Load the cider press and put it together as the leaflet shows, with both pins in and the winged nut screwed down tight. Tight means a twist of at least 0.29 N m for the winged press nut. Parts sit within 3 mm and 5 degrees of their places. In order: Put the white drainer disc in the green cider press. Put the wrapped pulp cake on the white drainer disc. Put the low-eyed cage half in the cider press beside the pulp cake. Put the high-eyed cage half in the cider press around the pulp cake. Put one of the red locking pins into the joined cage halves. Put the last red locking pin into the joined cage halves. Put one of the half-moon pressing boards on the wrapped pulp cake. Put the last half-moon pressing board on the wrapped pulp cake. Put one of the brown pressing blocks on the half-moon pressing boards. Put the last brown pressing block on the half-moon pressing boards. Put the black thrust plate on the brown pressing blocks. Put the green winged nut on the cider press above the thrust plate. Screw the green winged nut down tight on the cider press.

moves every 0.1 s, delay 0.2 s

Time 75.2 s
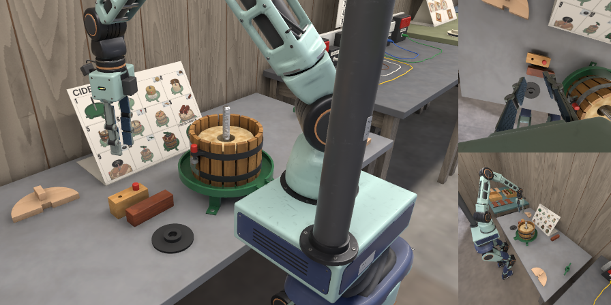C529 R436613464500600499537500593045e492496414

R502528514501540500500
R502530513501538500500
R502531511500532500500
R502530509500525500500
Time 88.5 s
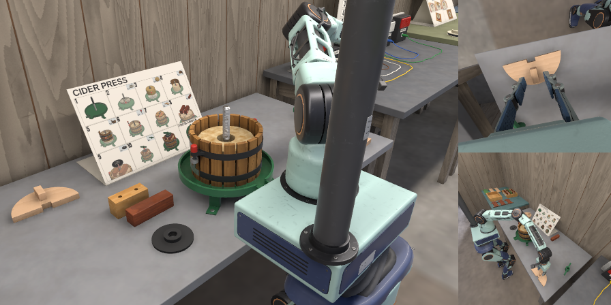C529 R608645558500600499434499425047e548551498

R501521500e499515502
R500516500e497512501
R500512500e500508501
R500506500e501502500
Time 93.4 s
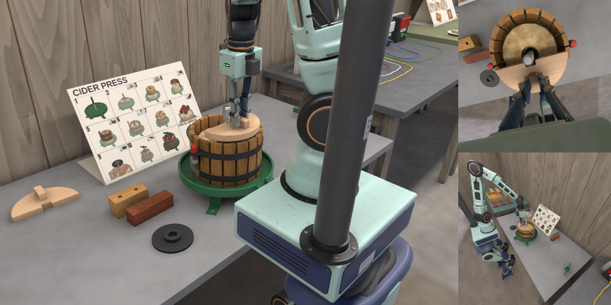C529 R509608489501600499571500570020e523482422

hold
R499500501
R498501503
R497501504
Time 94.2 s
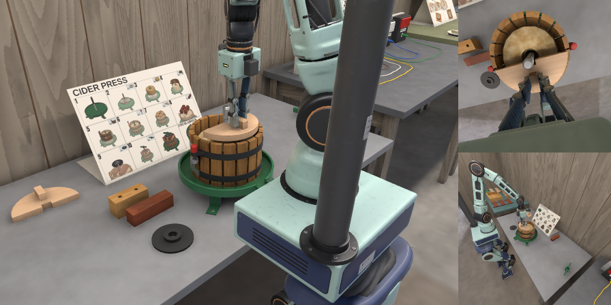C529 R508608490500600499572500570020e521483423

R500505500
R500504500
hold
hold
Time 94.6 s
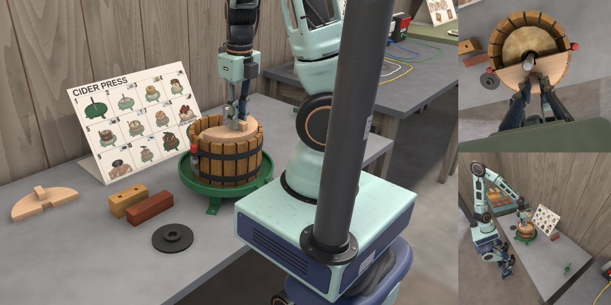C529 R507610490500600499572500570020e519484424

hold
R500504500
R500511500
R500514500500500499500
R500512500
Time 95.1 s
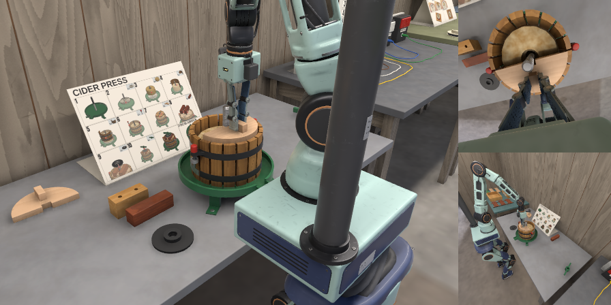C529 R507611490500600499572500570020e518484425

R500508500
hold
hold
R500500500
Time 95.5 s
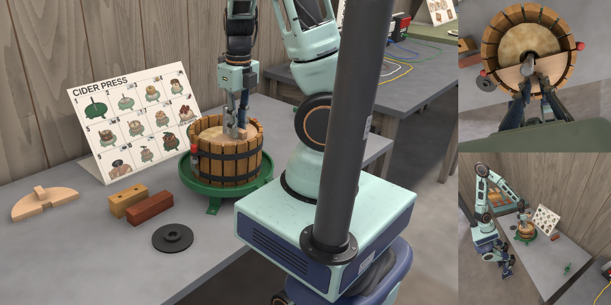C529 R507616490501600499572500570020e514486427

hold
hold
R500500500500500500527
hold
hold
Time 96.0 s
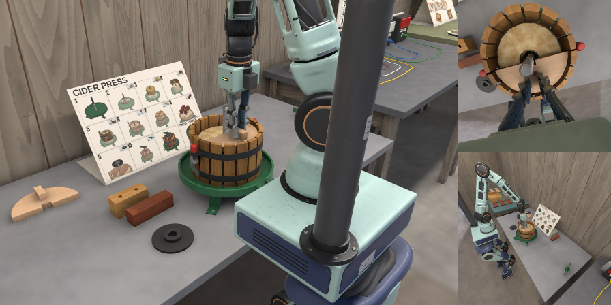C529 R507617490501600500572500570020e514486427

hold
hold
hold
R500494500
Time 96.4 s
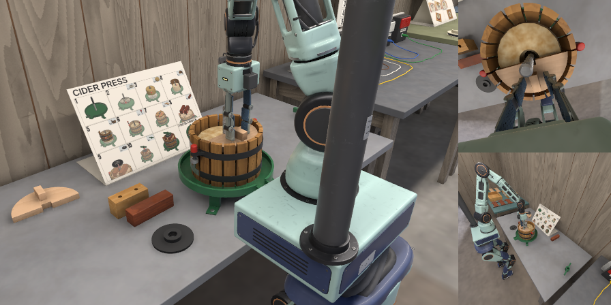C529 R507617490501600500572500570047e514486427

R500484500
R498470500
R495458499
R487455498501500500500
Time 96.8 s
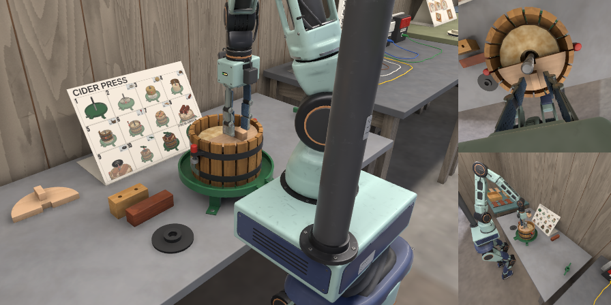C529 R507610490501600500572500570047e520483424

R476462497501500501500
R461475495502501502500
R447489494503501503500
R438499492503501503500
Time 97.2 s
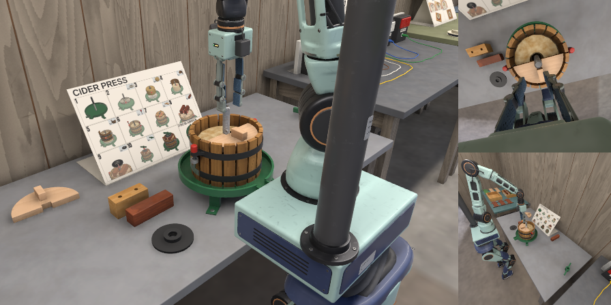C529 R500594490499600502572499570047e530480419

R435507492503501504500
R435513492504501505500e460511494
R435516492504501505500
R435518492504501505500
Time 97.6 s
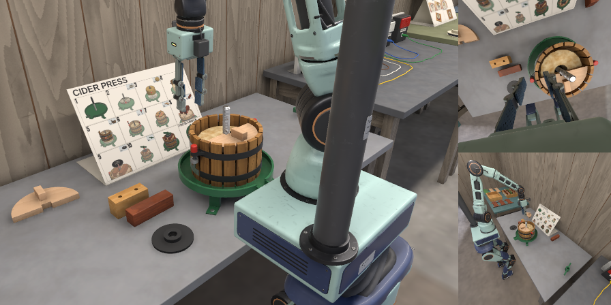C529 R473595487495600507573499568047e521482418

R437519493504501505500
R437520493504501505500
R436521492504501504500
R437522493504501504500
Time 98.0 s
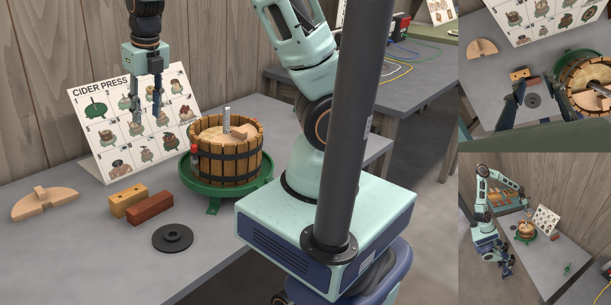C529 R445603484490599513574499567047e502489415

R437523493504501505500
R437524493504501505500e463533493
R437525493504500505500e464536493
R438526493504500505500
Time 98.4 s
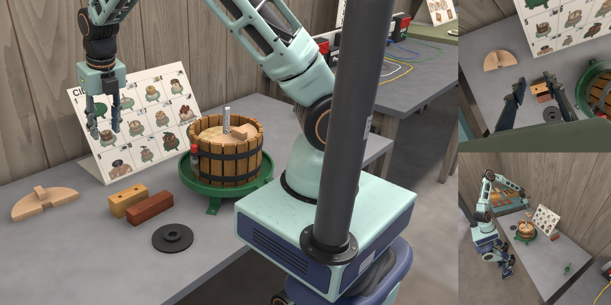C529 R415614480485597519576499565047e481505412

R439526494504501505500
R441528494504501505500
R443532494504501505500
R451535495504501504500
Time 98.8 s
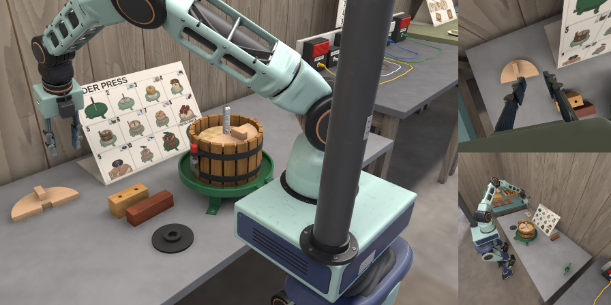C529 R391624478481595524576499565047e469519411

R464537497503500503500
R478533499
R490524501
R497513501
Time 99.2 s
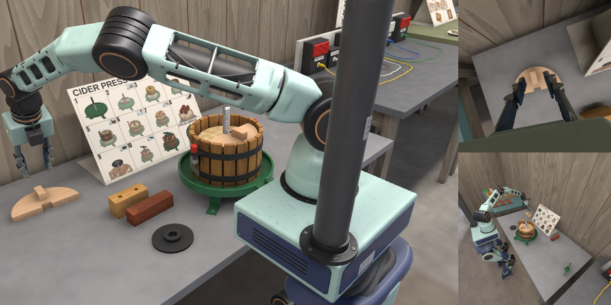C529 R373639475479593529577498564047e459540413

R499506501500500502500
R500502501
hold
hold
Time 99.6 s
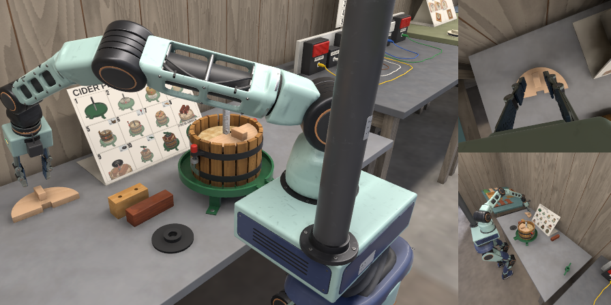C529 R371644476477593529577499564047e457546414

hold
R500509501
R500517502
R500522502
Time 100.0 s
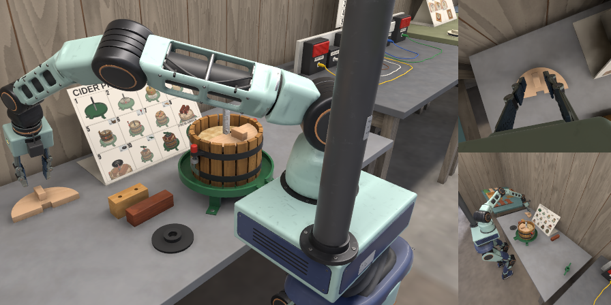C529 R371645476477593529577500564047e457545414

R500521500
R500517500501500500500
R500511501
R500505500
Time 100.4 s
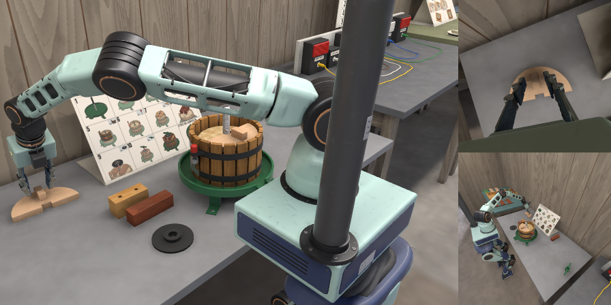C529 R371654476477593529577499564047e456550415

R501503500
hold
hold
hold
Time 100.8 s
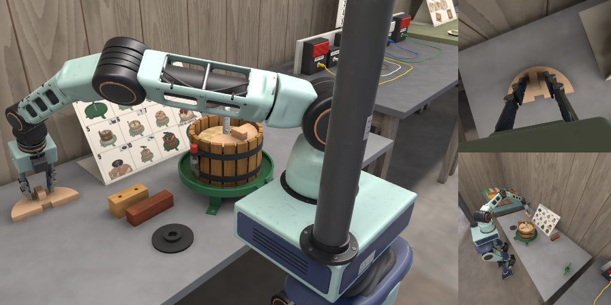C529 R371656476477593530577499564047e455553415

R500500500500500500460
R500500500500500500460
R500500500500500500460
R500500500500500500461
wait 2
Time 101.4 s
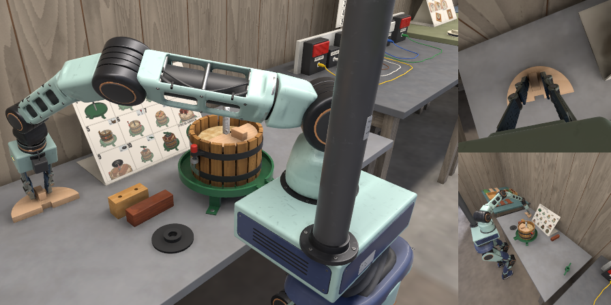C529 R371656476477593530577499564027e455553415

hold
hold
R501494500
R501484500
